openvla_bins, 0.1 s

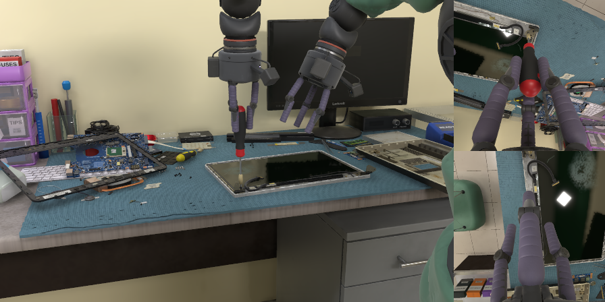R 149 -61 974, -40 90 16, -67 -40 62, 51. L 26 -57 939, 1 94 35, -47 31 -83, 25. Camera 364, -2 -96 -28

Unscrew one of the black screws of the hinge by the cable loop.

128 128 128 128 128 128 128 128 128 128 129 88 114 1
